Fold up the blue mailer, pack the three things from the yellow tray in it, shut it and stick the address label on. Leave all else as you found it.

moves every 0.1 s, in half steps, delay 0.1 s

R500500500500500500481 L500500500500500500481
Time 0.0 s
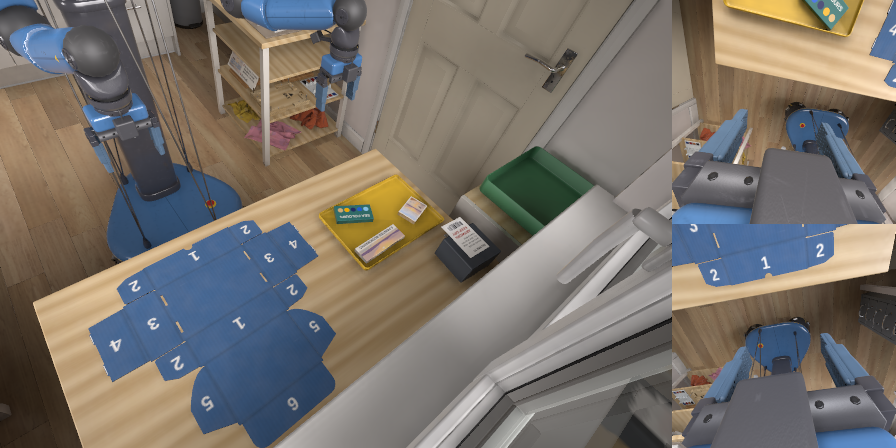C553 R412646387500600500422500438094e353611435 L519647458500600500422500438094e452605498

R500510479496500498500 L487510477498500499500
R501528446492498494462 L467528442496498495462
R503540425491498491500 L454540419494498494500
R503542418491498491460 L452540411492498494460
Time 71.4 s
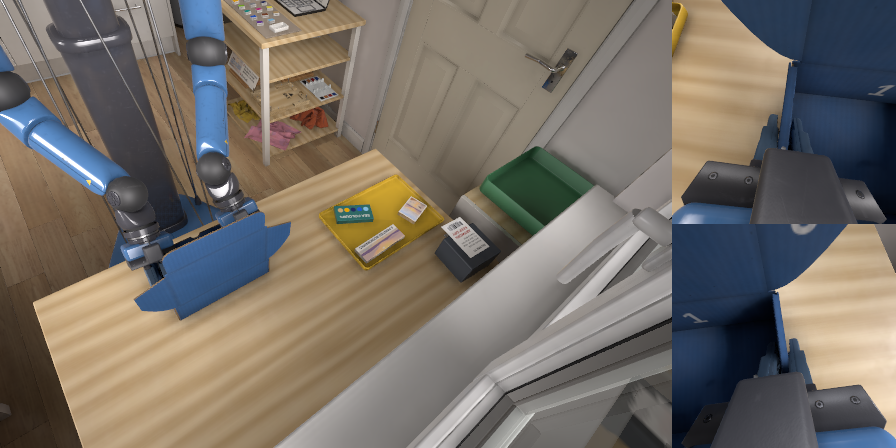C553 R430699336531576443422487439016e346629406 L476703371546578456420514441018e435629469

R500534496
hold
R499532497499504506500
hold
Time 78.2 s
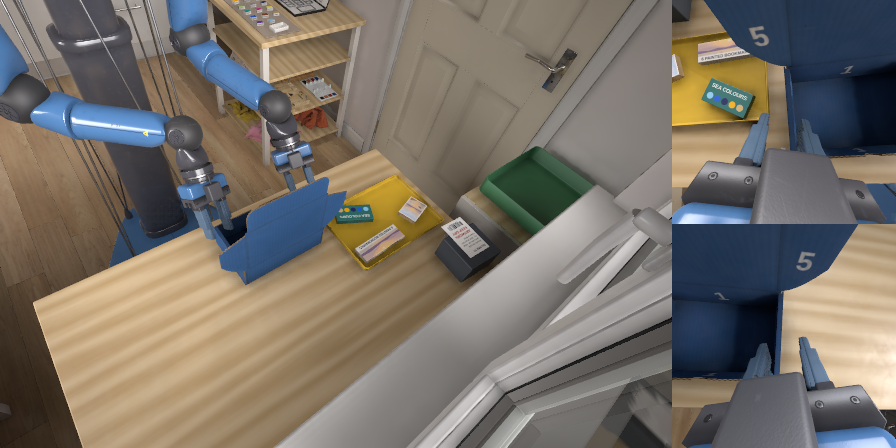C553 R454680367531584455442480421040e357629404 L504681405535584459408521466040e422627481

R471484487507472517494 L506488532518530505506
R470488484507470517500 L506494535520530506500
R468490483509470518500 L509498534520530504500
R468492483509472516500 L512500533519530503500
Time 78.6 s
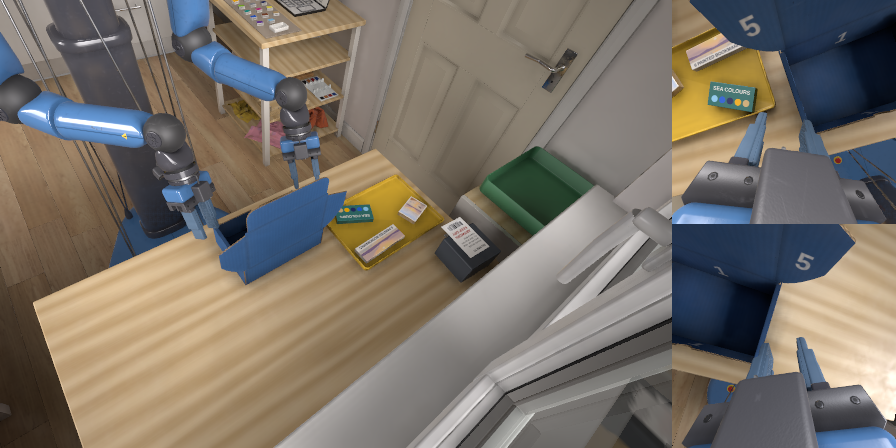C553 R449677365529589466461478410034e354629404 L505679412524590464403520488046e424628478

R469492481509472516496 L511502535518530505504
R467492480509470518500 L511502535520528504500
R469492481507470517500 L511502535520528504503
R468492483507470517500 L510500537519530503500
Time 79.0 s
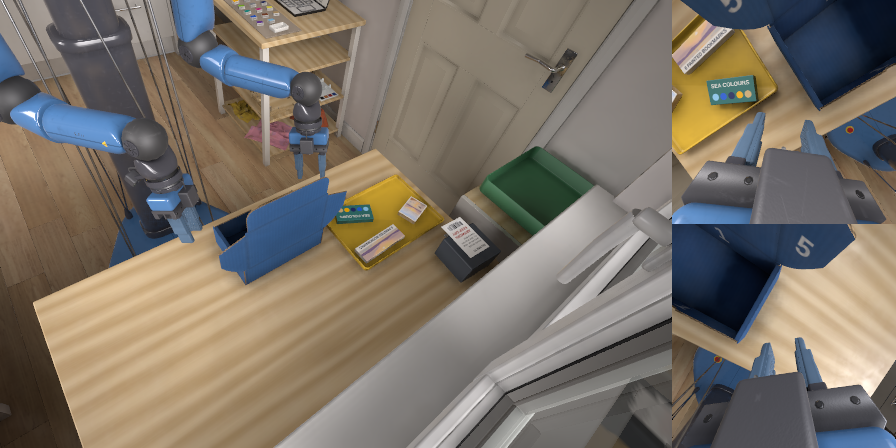C553 R441675360523595480488482402030e354629403 L507680420512596474403517516053e430629473

R466490482509472518495 L512500538519530503500
R466490482509472518500 L512500538520530506500
R473494486507478513500 L512500538520528506505
R488498493502490505500 L512500538519528503500
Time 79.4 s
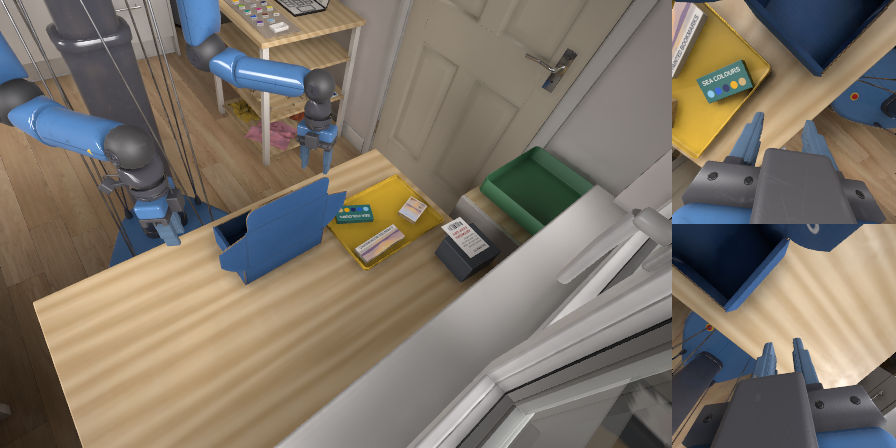C553 R434673357515598489508487401025e356629401 L510680428505599485408510537058e434629470

L512500538519530503500
L512500538520530504500
R500498500500500500500 L510498528514522503500
L504500514506510501500
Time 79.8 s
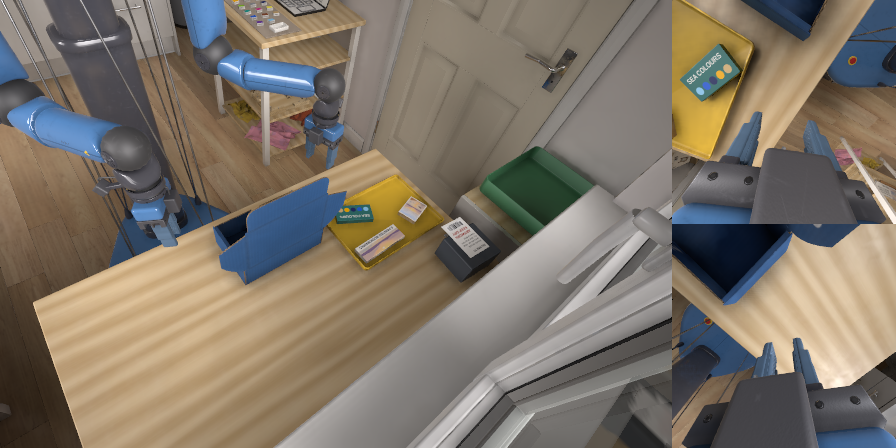C553 R433673356514598489511488401025e356629401 L512680436500600498418501557058e439629468

L501500503503502499503
hold
hold
hold
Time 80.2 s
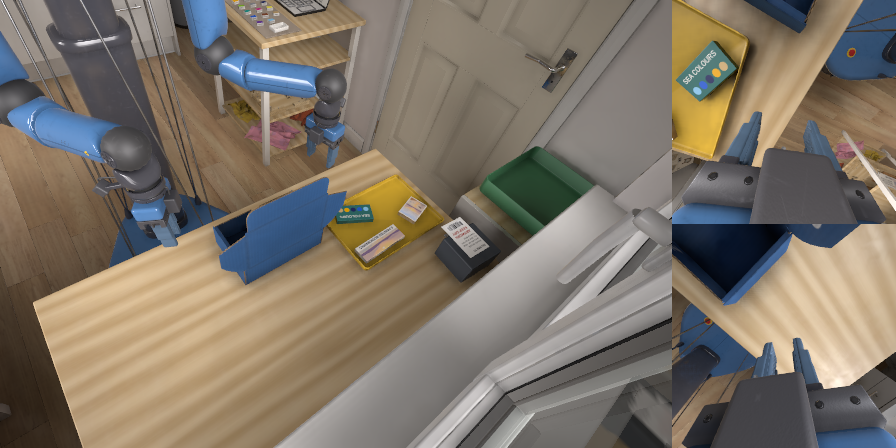C553 R433673356514598489511488401025e356629401 L513680437500600500420500559061e439629468

hold
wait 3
L498498504
hold
hold
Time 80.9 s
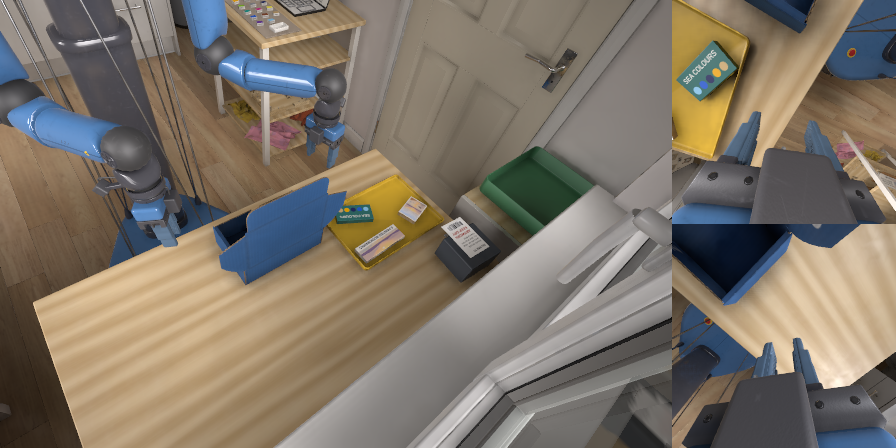C553 R433673356514598489511488401025e356629401 L513680437500600500420500559061e439629468

hold
B500503497
B500511490
R502500501 L500500500 B500522480
